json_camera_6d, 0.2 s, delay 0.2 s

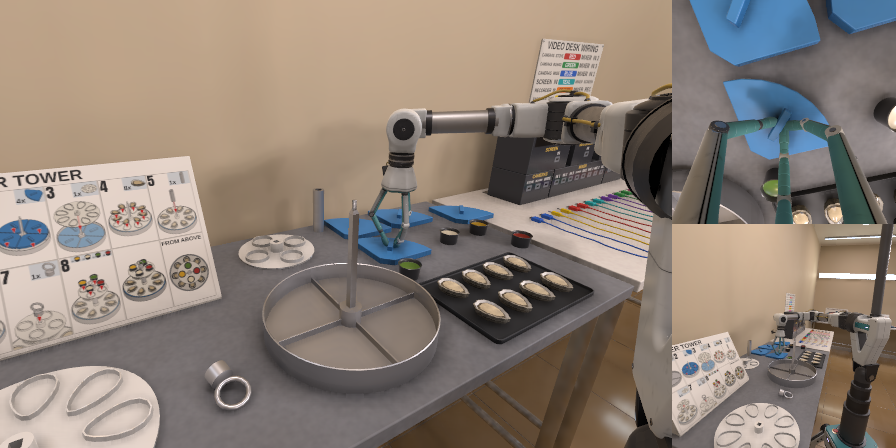R 150 49 944, -1 92 38, 97 10 -22, 6, tips 0 -18 199, 4 3 199, -4 3 199. Base. Camera 1253, 1 -92 -38
{"arm": {"position": [0.150, 0.049, 0.944], "rotation": [0.240, -0.367, 0.899, 0.971, 0.104, -0.216], "gripper": 0.006, "thumb": [0.000, -0.018, 0.199], "index": [0.004, 0.003, 0.199], "middle": [-0.004, 0.003, 0.199]}, "base": [0.000, 0.000, 0.000]}

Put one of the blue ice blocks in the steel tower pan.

{"arm": {"position": [0.153, 0.027, 0.928], "rotation": [0.287, -0.361, 0.887, 0.958, 0.120, -0.261], "gripper": 0.012, "thumb": [0.000, -0.001, 0.194], "index": [-0.015, -0.009, 0.190], "middle": [0.016, -0.009, 0.189]}, "base": [0.000, 0.000, 0.000]}
